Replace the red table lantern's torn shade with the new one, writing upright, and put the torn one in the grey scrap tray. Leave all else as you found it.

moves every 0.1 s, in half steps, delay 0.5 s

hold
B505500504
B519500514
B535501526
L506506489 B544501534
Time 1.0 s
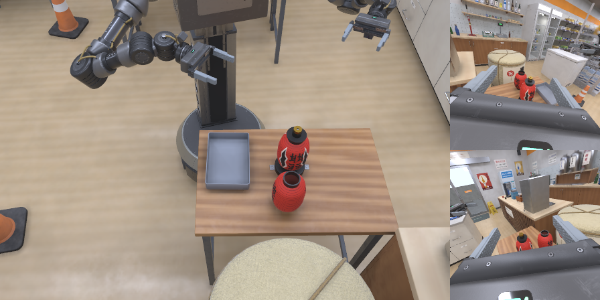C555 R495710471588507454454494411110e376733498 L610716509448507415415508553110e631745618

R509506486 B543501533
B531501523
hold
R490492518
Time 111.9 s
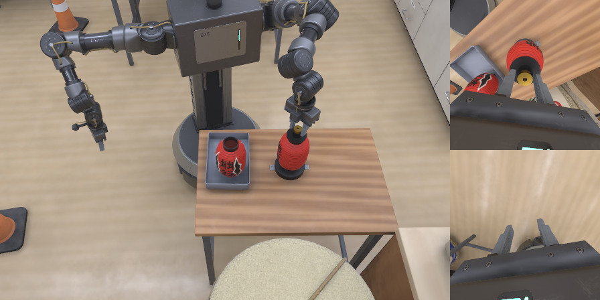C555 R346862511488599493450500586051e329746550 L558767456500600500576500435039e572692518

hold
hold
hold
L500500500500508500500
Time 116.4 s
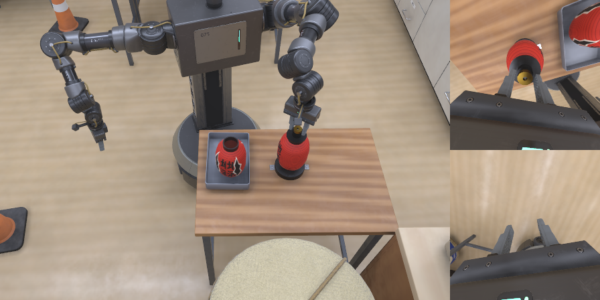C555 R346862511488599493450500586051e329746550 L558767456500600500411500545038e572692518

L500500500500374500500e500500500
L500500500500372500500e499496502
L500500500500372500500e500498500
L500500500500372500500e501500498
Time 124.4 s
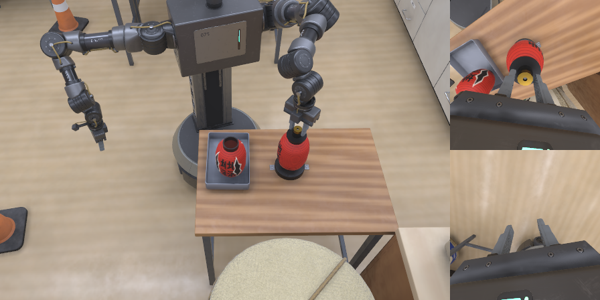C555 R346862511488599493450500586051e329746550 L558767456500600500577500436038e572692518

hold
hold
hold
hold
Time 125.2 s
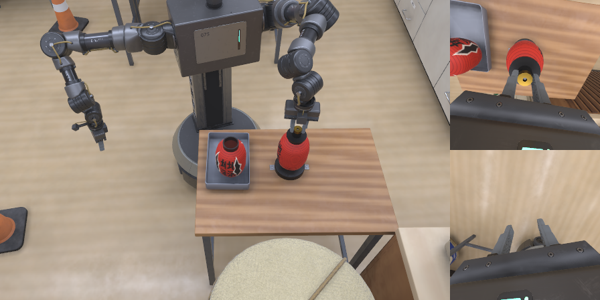C555 R346862511488599493450500586051e329746550 L558767456500600500599500488028e572692518

L500500500500624500500
L500500500500626500500e497492503
L499500502500628500500e501500498
L499500502500626500500e501502498
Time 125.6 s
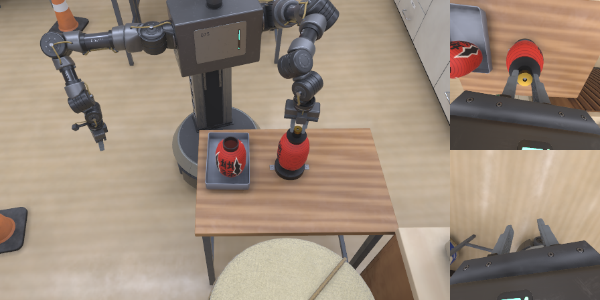C555 R346862511488599493450500586051e329746550 L558767456500600500599500484028e572692518

L499500502500628500500e499502497
L499500502500628500500e499502497
L499500502500626500500
L499500502500626500500e498498499
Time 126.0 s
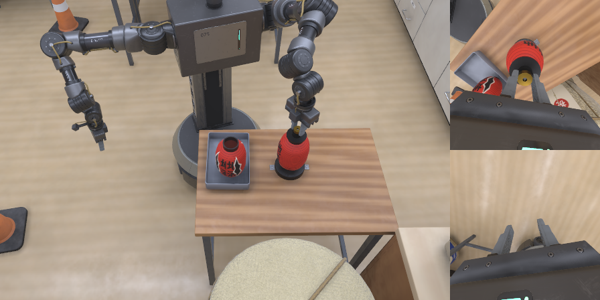C555 R346862511488599493450500586051e329746550 L558767456500600500553500415028e571689520

L499500502500626500500e501502498
L499500502500626500500e501504496
L501500503500626500500e501502498
L501500503500628500500e500500500
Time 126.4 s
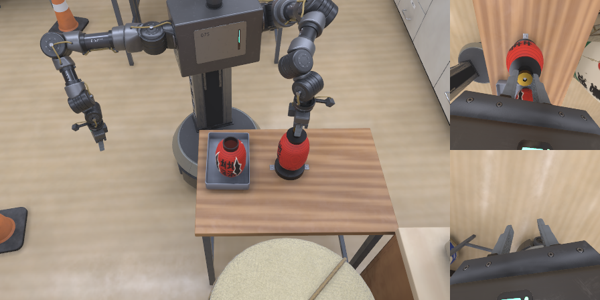C555 R346862511488599493450500586051e329746550 L558767456500600500472500404028e571690520

L501500503500628500500e498498499
L501500503500628500500e498498499
L501500503500626500500e501500498
L501500503500626500500e501502498
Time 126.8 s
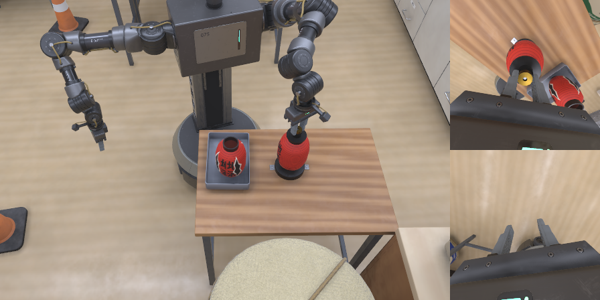C555 R346862511488599493450500586051e329746550 L558767456500600500411500455027e571690520

L501500503500626500500e501502498
L501500503500628500500e500500500
L501500503500628500500e500498500
L501500503500606500500
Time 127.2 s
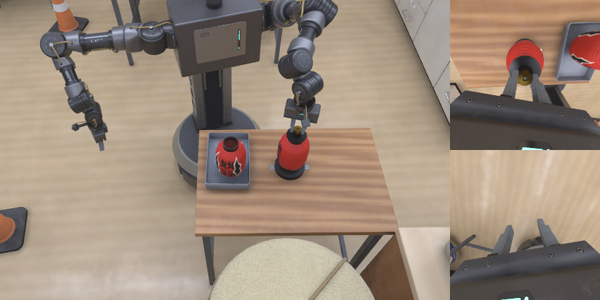C555 R346862511488599493450500586051e329746550 L558767456500600500407500537027e570689520

L499500502500564500500
hold
hold
hold
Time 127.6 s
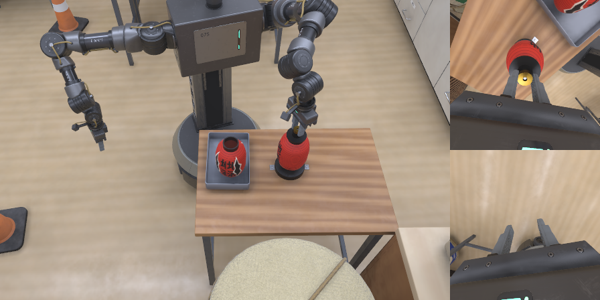C555 R346862511488599493450500586051e329746550 L558767456500600500463500593027e571690520

L497500501500548500500
L497500501500586500527
L497500501500578500500
hold
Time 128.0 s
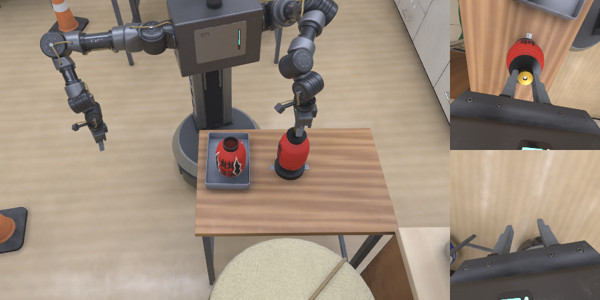C555 R346862511488599493450500586051e329746549 L559767456500600500499500600029e570689520

L502500501500508500500
L502496501
L502474501
L499450502498498499500
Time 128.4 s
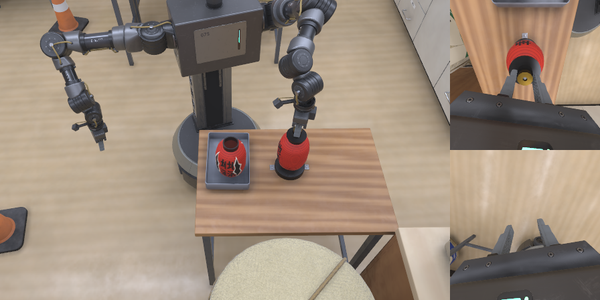C555 R346862511488599493450500586051e329746549 L558767456500600500532500595040e569688521

L499432510491488501500
L497430522485478501500e533462545
L498436542478470501500
L498446554477468500500
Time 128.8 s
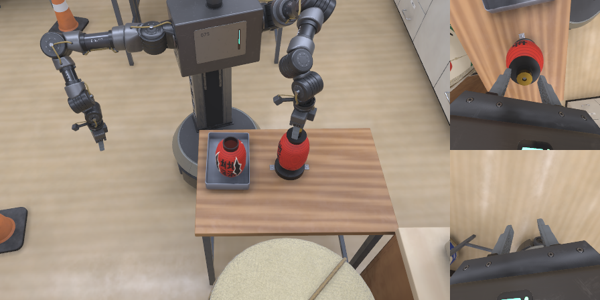C555 R346862511488599493450500586051e329746550 L558767456500600500540500592056e569687521

L497456564476468502500
L496462568477470505500
L496472566481474506500
L498478556484478505500
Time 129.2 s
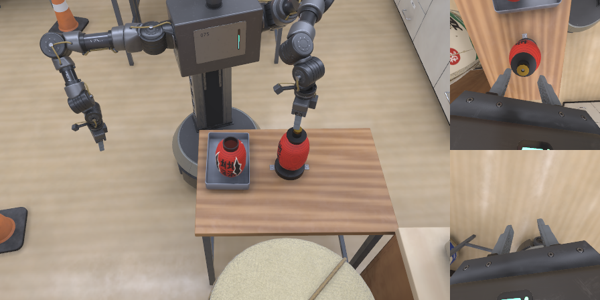C555 R346862511488599493450500586051e329746549 L558755458500600493531506595056e569681527

L499488534490486503500
hold
L497500501
hold
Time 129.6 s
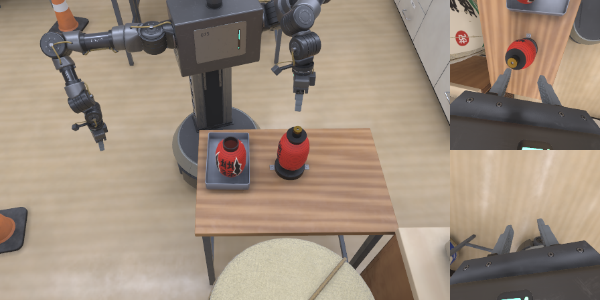C555 R346862511488599493450500586051e329746549 L557747470502597478511522597056e584674541

hold
hold
L502500501
hold
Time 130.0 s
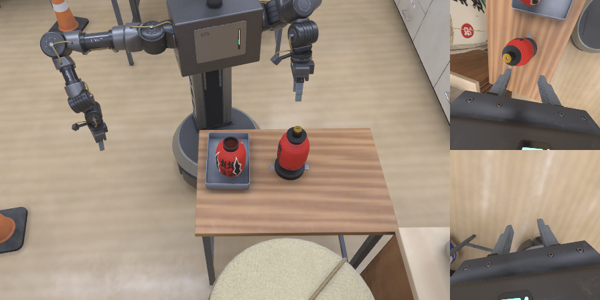C555 R346862511488599493450500586051e329746549 L557744476502596472503528596056e590673549

hold
hold
hold
hold
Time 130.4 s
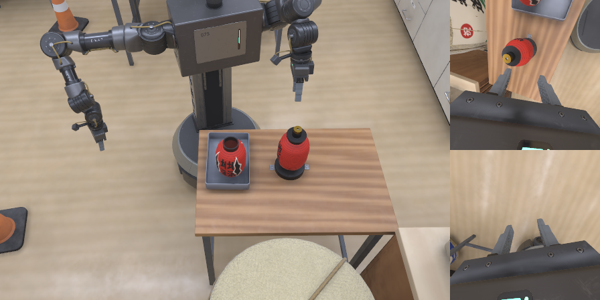C555 R346862511488599493450500586051e329746549 L557744476502596472503528596056e590673548

hold
hold
hold
hold
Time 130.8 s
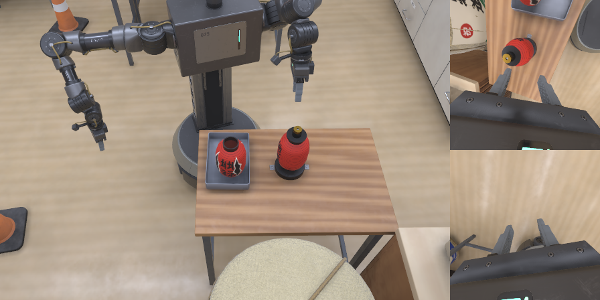C555 R346862511488599493450500586051e329746549 L557744476502596472503528596056e590673548

hold
hold
hold
hold
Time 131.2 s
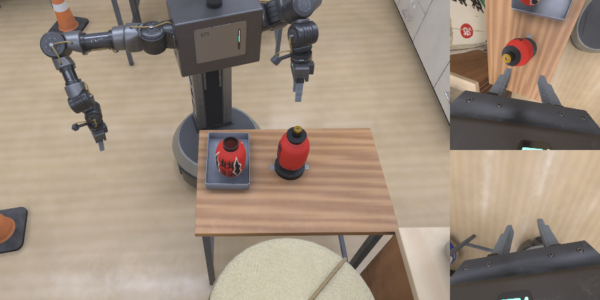C555 R346862511488599493450500586051e329746549 L557745476502596472503528596056e590673548

done
